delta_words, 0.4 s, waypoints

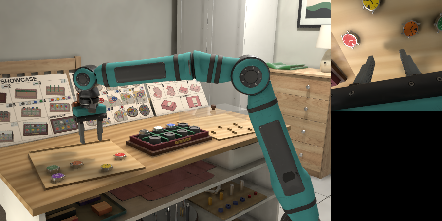R -269 392 1184, 1 100 1, -84 1 -54, 54. Base. Camera 485, 0 23 97, 100 -1 0

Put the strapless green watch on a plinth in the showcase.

R left 93 down 27 near 88 cw 2 B500500500
